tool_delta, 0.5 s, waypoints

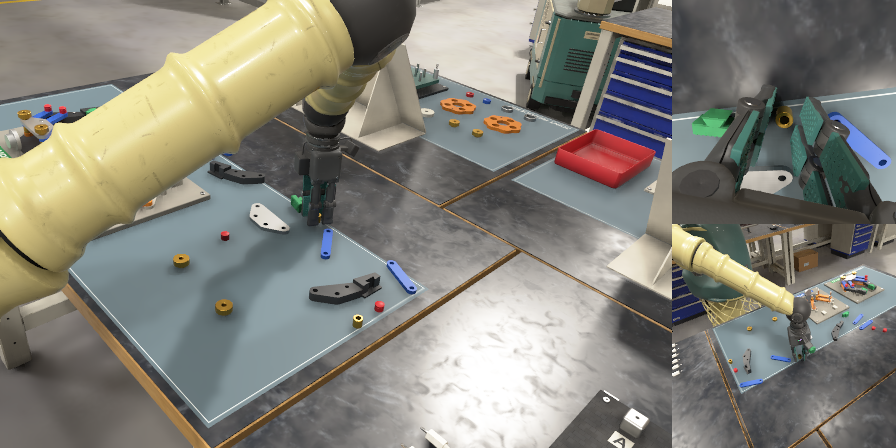R 18 625 1013, 0 100 -1, 34 -1 -94, 26. Base. Camera 648, 5 54 84, 100 -9 0

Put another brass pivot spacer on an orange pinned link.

R500500481500500500474 B500500500
